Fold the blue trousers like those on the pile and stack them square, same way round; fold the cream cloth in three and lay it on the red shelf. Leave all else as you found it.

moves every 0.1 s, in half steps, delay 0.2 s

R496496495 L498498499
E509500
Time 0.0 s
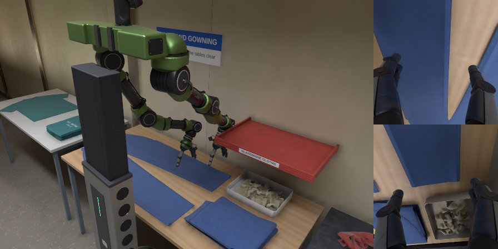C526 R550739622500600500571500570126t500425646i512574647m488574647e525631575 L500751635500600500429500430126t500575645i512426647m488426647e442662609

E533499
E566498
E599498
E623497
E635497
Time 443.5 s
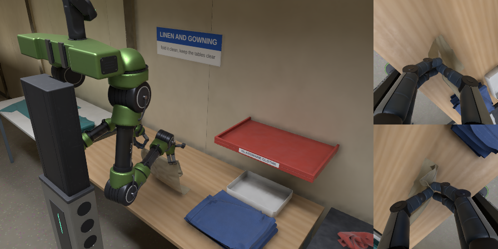C526 R483710571517596520500520402000t500487643i512499644m488500644e436679467 L433710614518596520597479514000t500509644i512503644m488499645e344679544

R495428494506496492500 L495426494508504494500
R496434495505496493500 L496434495508504494500
R497446497506498495500 L497446497
R499458498505498496500 L497458497506502498500
R499474498 L499474498
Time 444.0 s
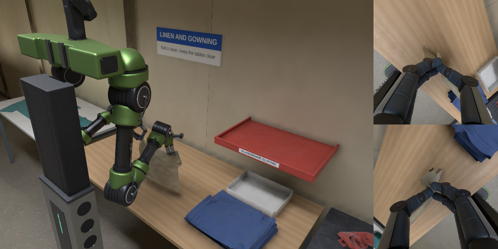C526 R482695570522594525504525403000t500487643i512499644m488500644e437679467 L432695613522594525596475510000t500509644i512503644m488499645e343679544

L499486498502500499500
hold
hold
hold
hold
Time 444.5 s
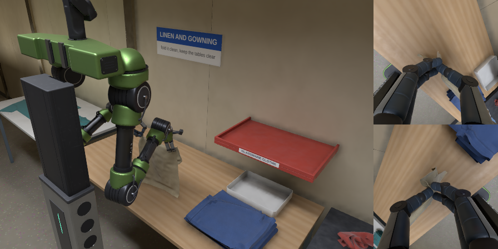C526 R482692570522594526505526403000t500487643i512499644m488500644e437679467 L432692613523594526596474509000t500509644i512503644m488499645e343679544

hold
hold
hold
hold
hold
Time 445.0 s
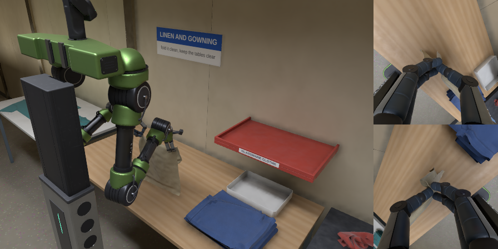C526 R482692570522594526505526403000t500487643i512499644m488500644e437679467 L432692613523594526596474509000t500509644i512503644m488499645e344679544

hold
hold
hold
hold
hold
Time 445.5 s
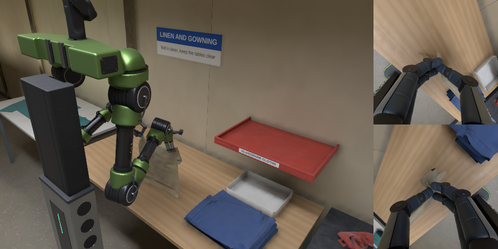C526 R482692570522594526505526403000t500487643i512499644m488500644e437679467 L432692613523594526596474509000t500509644i512503644m488499645e344679544

hold
hold
hold
hold
hold
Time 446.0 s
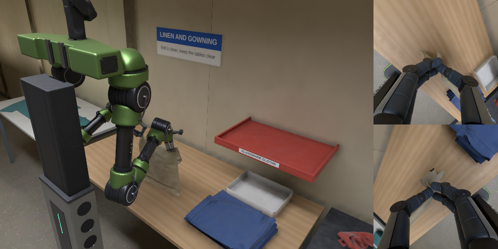C526 R482692570522594526505526403000t500487643i512499644m488500644e437679467 L432692613523594526596474509000t500509644i512503644m488499645e344679544

hold
hold
hold
hold
hold
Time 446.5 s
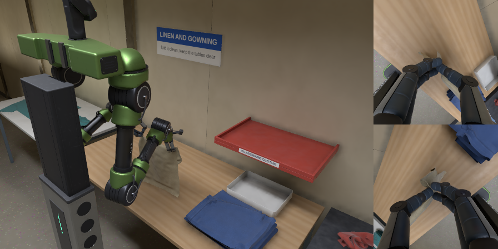C526 R482692570522594526505526403000t500487643i512499644m488500644e437679467 L432692613523594526596474509000t500509644i512503644m488499645e344679544

hold
hold
hold
hold
hold
hold
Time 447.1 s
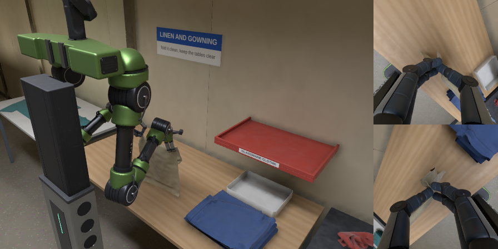C526 R482692570522594526505526403000t500487643i512499644m488500644e437679467 L432692613523594526596474509000t500509644i512503644m488499645e344679544

hold
R500504500 L501504502
R503510503500502500500 L503510503500498500500
R507518505 L506518508
R511524509 L508526512
R513528512500502500500 L510530515498498501500
R514532517 L513534515
R516532518500502503500 L516534518496498501500
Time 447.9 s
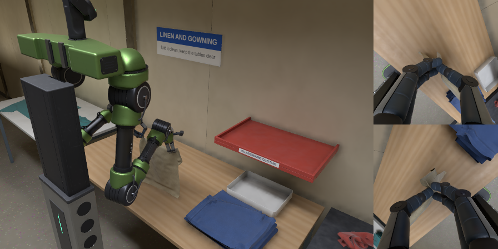C526 R483695571522594526504525403000t500487643i512499644m488500644e437679468 L433695614522594526596474510000t500509644i512503644m488499645e344679545

R518532521498504504500 L518534521496496501500
R519530523 L519530523
R519530523497502503500 L519530523497498503500
R519530523497502503500 L519530523497498503500
R519530523 L519528523497498503500
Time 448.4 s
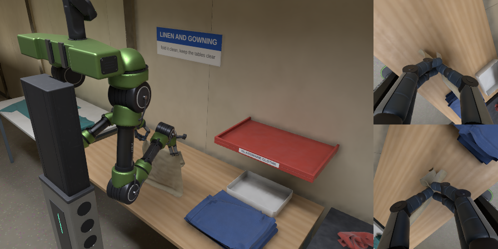C526 R487702576521595524501524403000t500487643i512499644m488500644e439681473 L437702619521595524596476513000t500509644i512504644m488499645e348680548

R521528524500502503500 L519528523
R521528524500502503500 L521528524498498501500
R519528523497502503500 L521528524497498503500
R519528523497502503500 L521528524
R519528523 L521528524496498501500
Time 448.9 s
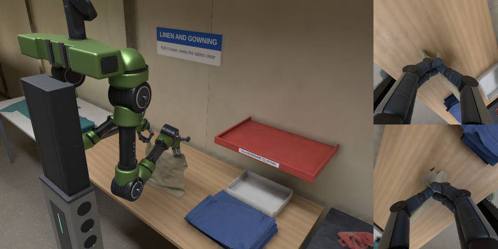C526 R491709581519596522500523403000t500487643i512499644m488500644e441682479 L441709624519596522596478515000t500509644i512504644m488499645e353682553

R521528524500502503500 L519528523
R522528523498502501500 L519528523497498500500
R522528523497504503500 L519528523498498501500
R521528522 L521528524497498503500
R521526524498502504500 L521528524497496503500
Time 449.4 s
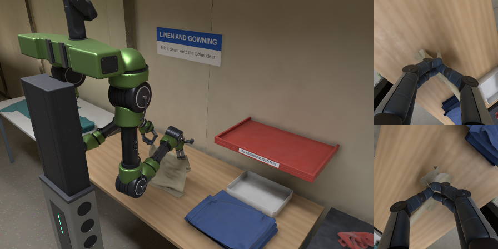C526 R496715586518596520498521402000t500487643i512499644m488500644e444683485 L446715629518596520596479516000t500509644i512504644m488499645e358683557

R521528524498502504500 L521526524
R521526524 L521528524497498503500
R519528523497502503500 L521526524497498503500
R519526523497502503500 L521526524497498503500
R521528524497504503500 L521526524497498503500
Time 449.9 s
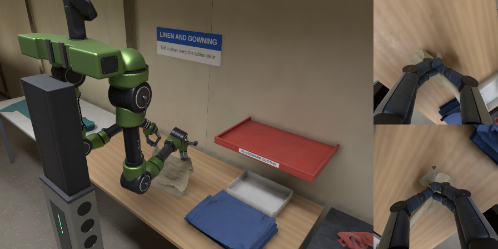C526 R500721592516597518496519402000t500487643i512499644m488500644e448683491 L451721635515597518596481519000t500509644i512504644m488499645e364683562

R521526524 L521528524497498503500
R521528524497502503500 L521528524
R521526524497502503500 L519528523497496503500
R522526523 L521526524
R522526523500504503500 L521526524496496501500
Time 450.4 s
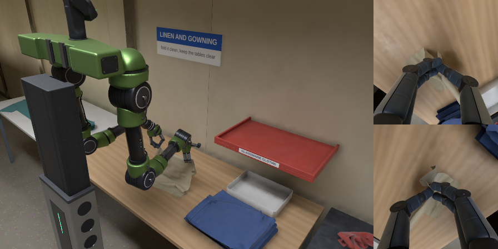C526 R505727597514598515493516402000t500487643i512499644m488500644e452682498 L455727640513598516596484520000t500509644i512503644m488499645e370682568

R521526522498504504500 L519524523
R518522521 L517522520
R514518517 L514518517498498501500
R510512512 L510512512
L505506506
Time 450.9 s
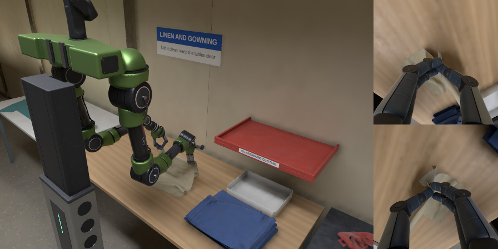C526 R509733602512598514491515402000t500487643i512499644m488500644e456681504 L460733645512598514596485523000t500509644i512504644m488499645e375682573

R501502502500500500500 L501502502
hold
hold
hold
hold
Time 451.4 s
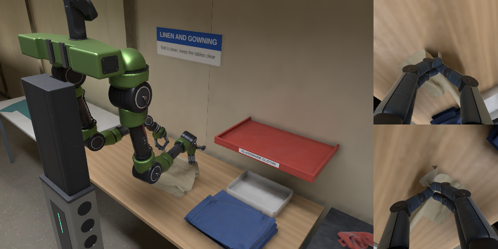C526 R510734603512598513491515401000t500487643i512499644m488500644e457681505 L461734646511598513596486524000t500509644i512504644m488499645e376681574

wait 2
R499498498
hold
R500498503 L500498500
R504498507502500499500 L501498504502498499500
R507498515503500497500 L505500512503498497500
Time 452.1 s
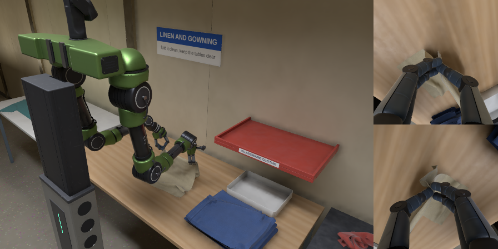C526 R510734603512598513491515401000t500487643i512499644m488500644e457681505 L461734646511598513596486524000t500509644i512504644m488499645e376681574

R511500519505498496500 L506500516505496496500
R512500524506498495500 L508500519506496495500
R515500527509498495500 L510500521508494494500
R515500530509498495500 L509500523508494494500
R515498530509498495500 L508500522508494494500
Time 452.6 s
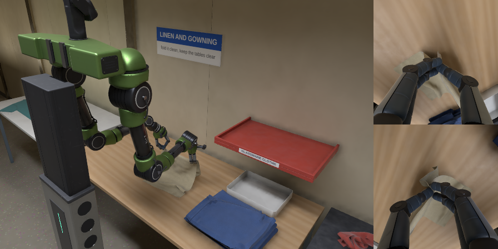C526 R513734608514598517492518402000t500487643i512499644m488500644e458681507 L463734650514598517595482526000t500509644i512504644m488499645e377681575

R515500530508498494500 L508500522508494494500
R516500531508498494500 L511498522508494494500
R516500531508498494500 L511500522508494494500
R516498531509498495500 L509500523508494494500
R515500530509498495500 L509500523509494492500
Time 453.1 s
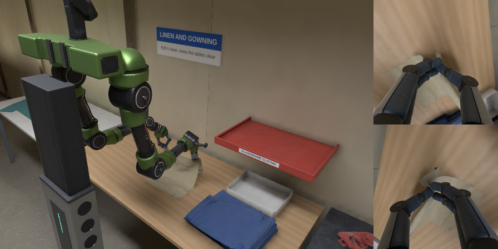C526 R517735615517596522494524403000t500487643i512499644m488500644e461679511 L465735655517596522593477529000t500509644i512504644m488499645e378681576

R516498528509498495500 L509498523508494494500
R516500528509498495500 L511500522508494494500
R516500528508500494500 L509498523508494494500
R516498531508500494500 L509500523508496494500
R515500530508498494500 L509500523508496494500
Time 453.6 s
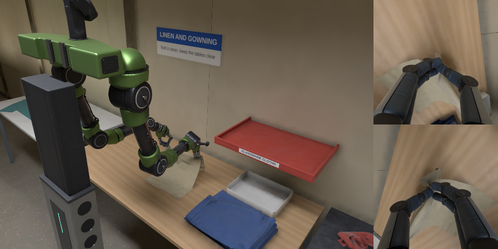C526 R520735622520594528496529404000t500487643i512499644m488500644e463678515 L468735660521594528590471531000t500509644i512504644m488499645e379680578

R513500528509498495500 L510500521508496494500
R514498525509498495500 L508500519508494494500
R511498519 L507498515
R507498515505498496500 L506498510505496496500
hold
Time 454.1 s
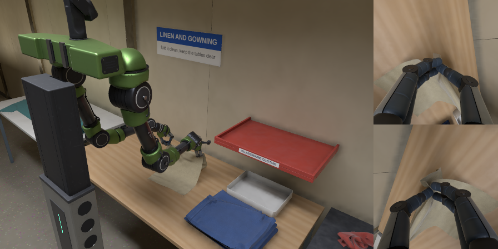C526 R523735628523591533499534406000t500487643i512499644m488500644e465676519 L470735665523591533588465533000t500509644i512504644m488499645e381680579

R500500503502500499500
hold
R499498498
hold
hold
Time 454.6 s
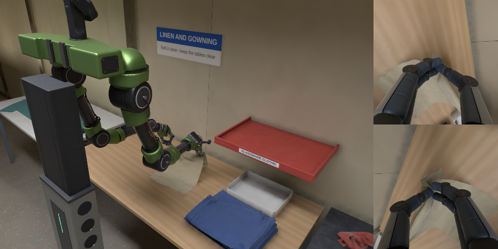C526 R524735629524591534499535406000t500487643i512499644m488500644e466676520 L470735666524591535587464533000t500509643i512504644m488499645e381680580

hold
hold
hold
hold
hold
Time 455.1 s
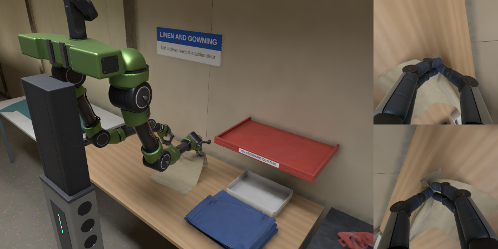C526 R524735629524591534499535406000t500487643i512499644m488500644e466676520 L470735666524591535587464533000t500509643i512504644m488499645e381680580

hold
hold
hold
R496500495498500501500 L496500495498500501500
R495502491 L492502491497500503500
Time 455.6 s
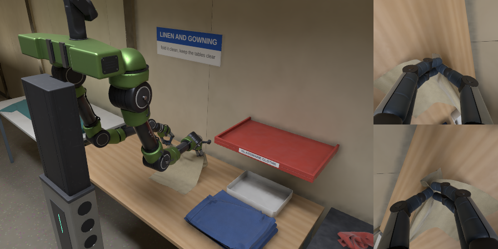C526 R524735629524591534499535406000t500487643i512499644m488500644e466676520 L470735666524591535587464533000t500509643i512504644m488499645e381680580

R491504487497498503500 L487506485
R487508482495498504500 L483508480495500504500
R483510477495498504500 L481510477495498504500
R482512473495498504500 L481510474494498505500
R481512472495498504500 L479512473
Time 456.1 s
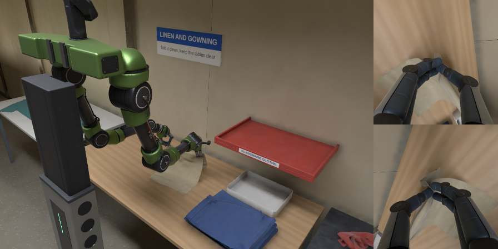C526 R522737626522592532499533406000t500487643i512499644m488500644e465677519 L468737663522592532588467534000t500509644i512504644m488499645e380680578

R481512472 L480514470495500504500
R480514470497500503500 L480516470
R480514470496500501500 L480514470496500501500
R480516470496500501500 L480516470
R481516472 L480516470497500503500
